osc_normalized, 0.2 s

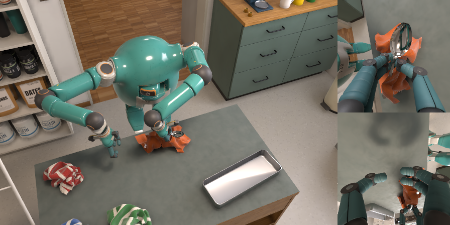R 464 -269 956, 0 25 -97, -97 24 7, 26, tips 0 -22 130, 12 21 131, -12 21 130. L 452 -17 950, -24 37 -90, 94 -16 -32, 0, tips 0 2 143, 12 -1 146, -12 -1 145. Base. Camera 1274 -280 2101, -62 20 -76, 32 95 -1

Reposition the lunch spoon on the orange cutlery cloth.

[-0.001, 0.014, -0.002, -0.036, 0.009, 0.001, 0.59, 0.000, 0.000, 0.000, 0.000, 0.000, 0.000, 0.000, 0.000, 0.000, 0.017, -0.015, -0.039, -0.024, -0.021, 0.003, 0.99, 0.000, 0.000, 0.000, 0.000, 0.000, 0.000, 0.000, 0.000, 0.000, 0.000, 0.000, 0.000]
